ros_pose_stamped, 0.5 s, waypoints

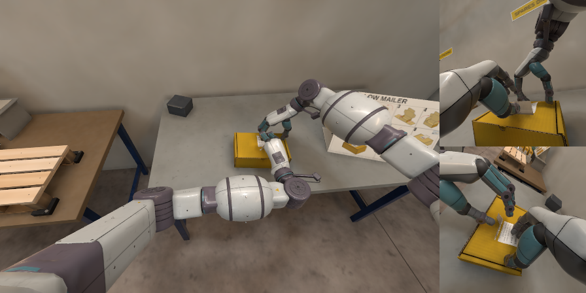R 744 -216 903, -4 -9 -100, 8 99 -9, 60, tips 21 18 153, 30 100 155, 7 96 154. L 670 -177 936, 82 6 -57, -49 -44 -75, 35, tips 21 -30 153, 30 -86 154, 6 -86 155. Base. Head 3 49. Camera 155 5 1497, 65 4 -76, 6 -100 0
right_pose: {position: {x: 0.7436, y: -0.2160, z: 0.9034}, orientation: {x: -0.042, y: -0.998, z: 0.045, w: 0.018}}
right_gripper: {position: 0.0601}
right_thumb: {thumb_x: 0.0211, thumb_y: 0.0176, thumb_z: 0.1528}
right_index: {index_x: 0.0297, index_y: 0.0998, index_z: 0.1546}
right_middle: {middle_x: 0.0072, middle_y: 0.0964, middle_z: 0.1537}
left_pose: {position: {x: 0.6697, y: -0.1767, z: 0.9359}, orientation: {x: -0.760, y: 0.455, z: -0.381, w: 0.266}}
left_gripper: {position: 0.0355}
left_thumb: {thumb_x: 0.0214, thumb_y: -0.0301, thumb_z: 0.1534}
left_index: {index_x: 0.0301, index_y: -0.0861, index_z: 0.1544}
left_middle: {middle_x: 0.0059, middle_y: -0.0860, middle_z: 0.1546}
base: {forward: 0.0000, left: 0.0000, turn_left: 0.000}
head: {pan: 0.060, tilt: 0.859}

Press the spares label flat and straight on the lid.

right_pose: {position: {x: 0.7424, y: -0.2183, z: 0.8935}, orientation: {x: -0.045, y: -0.997, z: 0.057, w: 0.024}}
right_gripper: {position: 0.0635}
right_thumb: {thumb_x: 0.0211, thumb_y: 0.0170, thumb_z: 0.1532}
right_index: {index_x: 0.0294, index_y: 0.0976, index_z: 0.1545}
right_middle: {middle_x: 0.0051, middle_y: 0.1054, middle_z: 0.1567}
left_pose: {position: {x: 0.6739, y: -0.1755, z: 0.9370}, orientation: {x: -0.760, y: 0.455, z: -0.380, w: 0.266}}
left_thumb: {thumb_x: 0.0216, thumb_y: -0.0298, thumb_z: 0.1534}
left_index: {index_x: 0.0302, index_y: -0.0862, index_z: 0.1544}
left_middle: {middle_x: 0.0059, middle_y: -0.0861, middle_z: 0.1546}
base: {forward: 0.0002, left: 0.0000, turn_left: 0.000}
